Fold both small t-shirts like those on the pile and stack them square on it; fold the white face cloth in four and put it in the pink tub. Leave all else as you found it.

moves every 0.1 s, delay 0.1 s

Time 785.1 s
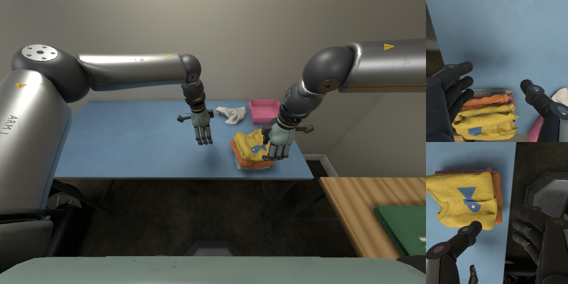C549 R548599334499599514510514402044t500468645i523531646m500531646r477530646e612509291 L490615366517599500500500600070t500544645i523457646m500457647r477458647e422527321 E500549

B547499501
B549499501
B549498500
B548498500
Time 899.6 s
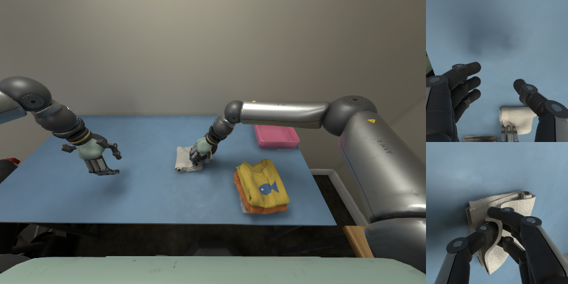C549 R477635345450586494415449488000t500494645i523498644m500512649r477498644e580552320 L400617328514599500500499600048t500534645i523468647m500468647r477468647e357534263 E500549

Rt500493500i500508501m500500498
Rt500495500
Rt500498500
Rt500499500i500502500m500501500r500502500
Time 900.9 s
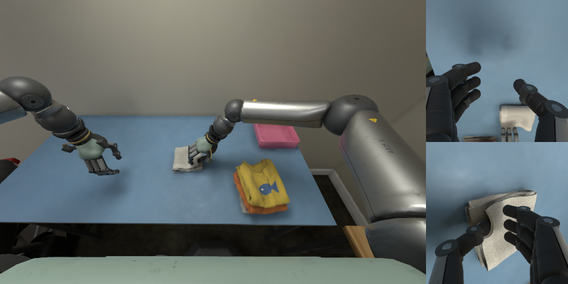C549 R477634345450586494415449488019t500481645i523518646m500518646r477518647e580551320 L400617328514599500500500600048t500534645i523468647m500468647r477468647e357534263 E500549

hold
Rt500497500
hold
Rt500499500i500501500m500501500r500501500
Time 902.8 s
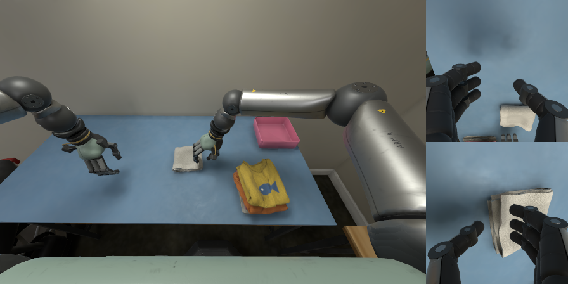C549 R486631346465593495407465488037t500472645i523527647m500527646r477526647e578543320 L400616328514599500500499600048t500534645i523468647m500468647r477468647e357534263 E500549

R501492501501500494500
R501490501501500494500t500499500
R501489502501500494500
R501489503501500494500
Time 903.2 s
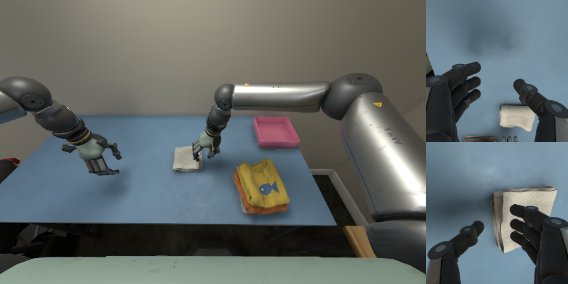C549 R486628346474596496404473487038t500472645i523527647m500527646r477527647e572539321 L400617328514599500500500600048t500534645i523468647m500468647r477468647e357534263 E500549

R500488503501500494500
R500488503500500494500t500499500i500501500m500501500r500501500e480483499
R500487503501499493500e478485499
R500487502501499493500e479489499
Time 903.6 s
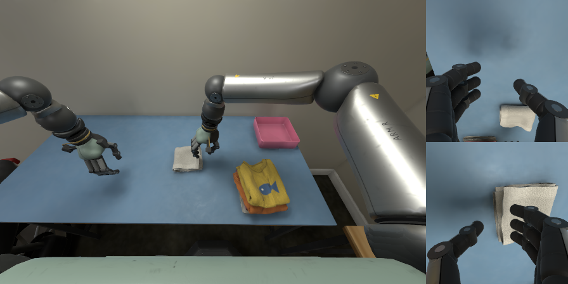C549 R486623348483598497402482487039t500471645i523527647m500527646r477527647e565532321 L400616328514599500500500600048t500534645i523468647m500468647r477468647e357534263 E500549

R500488502501500494500e480487498
R501489503501501494500t500499500i500501500m500501500r500501500e481483496
R501489502501500494500e478484496
R500491501501500494500e478488496
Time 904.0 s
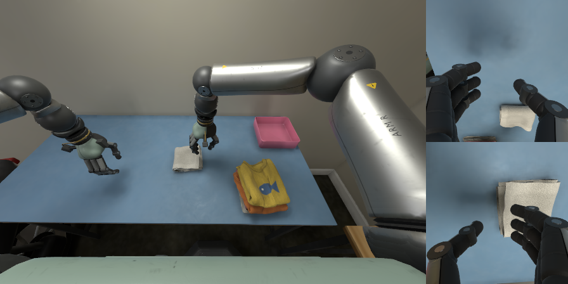C549 R486618350493600499401493487040t500470645i523528647m500528646r477528647e557526320 L400616328514599500500499600048t500534645i523468647m500468647r477468647e357534263 E500549

R500493500501500494500e478488495
R501494500501500494500e479490495
R501495500e486494497
R501498499500500499500
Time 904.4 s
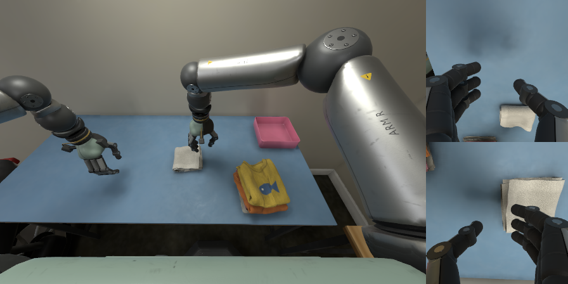C549 R487615351502600500401502486041t500470645i523529647m500529646r477529647e549520318 L400616328514599500500500600048t500534645i523468647m500468647r477468647e357534263 E500549

hold
hold
hold
hold
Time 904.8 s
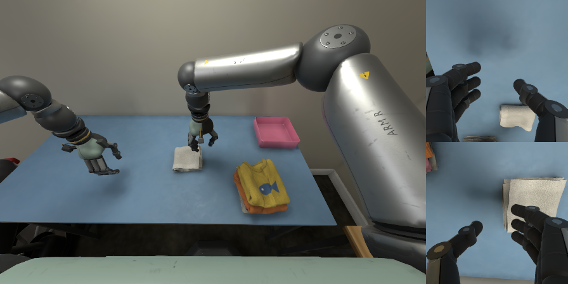C549 R487615351503600500401503486041t500470645i523529647m500529646r477529647e548520317 L400616328514599500500500600048t500534645i523468647m500468647r477468647e357534263 E500549

B500503500
B500513500
B500527499
B500540499
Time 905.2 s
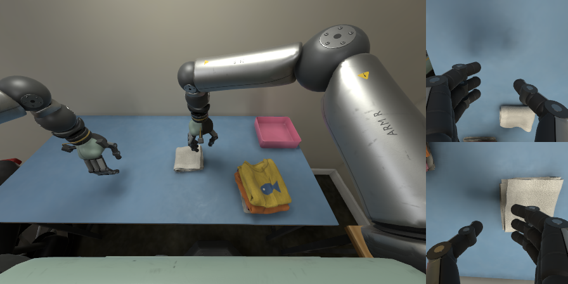C549 R486615351502600500401502486041t500470645i523529647m500529646r477529647e547520317 L399616328513599500500499600048t500534645i523468647m500468647r477468647e357534263 E500549

B500548499
B501552499
B501550498
B500545498
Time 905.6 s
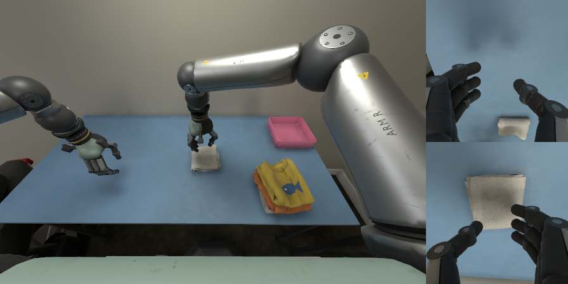C549 R486615351503600500401503486041t500470645i523529647m500529646r477529647e551520318 L400616328514599501500499600048t500534645i523468647m500468647r477468647e361534263 E500549

B500535499
B500522500
hold
hold
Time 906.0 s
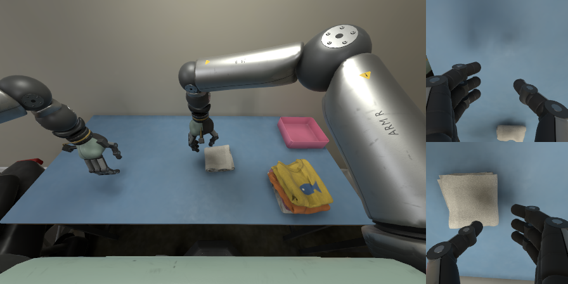C549 R488615351503600500401503486041t500470645i523529647m500529646r477529647e551520318 L401617328514599500500500600048t500534645i523468647m500468647r477468647e360533263 E500549

hold
hold
hold
hold
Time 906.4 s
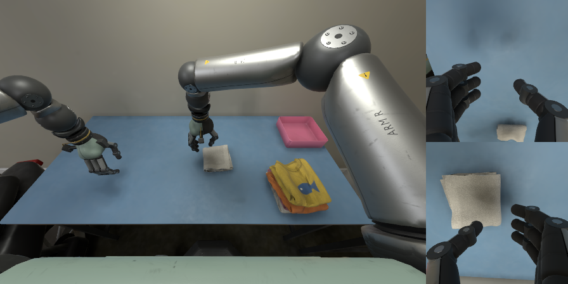C549 R486615351503600500401503486041t500470645i523529647m500529646r477529647e547520317 L400616328514599500500499600048t500534645i523468647m500468647r477468647e357534263 E500549

hold
hold
hold
hold
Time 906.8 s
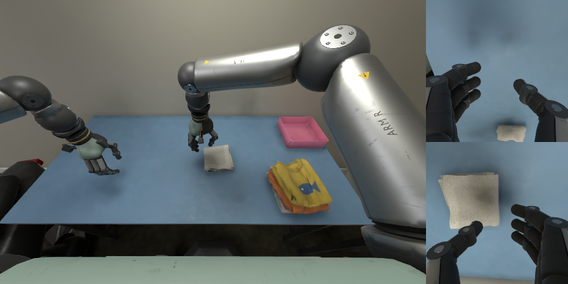C549 R487615351503600500401503486041t500470645i523529647m500529646r477529647e548520317 L400616328514599500500500600048t500534645i523468647m500468647r477468647e357534263 E500549

R500503499500500498500
R501506499501501496500t500501500r500499500e484500498
R501509499501501495500i500499500m500499500e482502498
R502512499501501495500e482505499
